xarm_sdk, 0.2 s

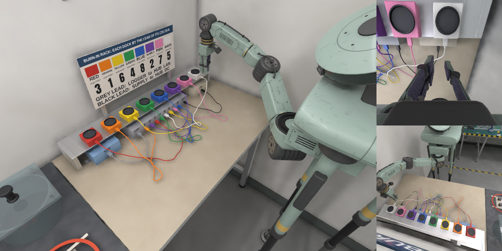R 795 -249 1019, 0 -1 -100, 3 -100 1, 25. Base. Camera 150 638 1582, 49 -56 -67, -76 -66 -1
arm.set_servo_cartesian([794.9, -249.1, 1018.7, 179.6, -0.1, 1.6])
arm.set_gripper_position(174)
base.move(0.0, 0.0, 0.0)

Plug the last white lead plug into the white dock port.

arm.set_servo_cartesian([765.5, -223.0, 1035.7, 180.0, 0.2, 1.1])
arm.set_gripper_position(457)
base.move(0.1, 0.0, 0.0)
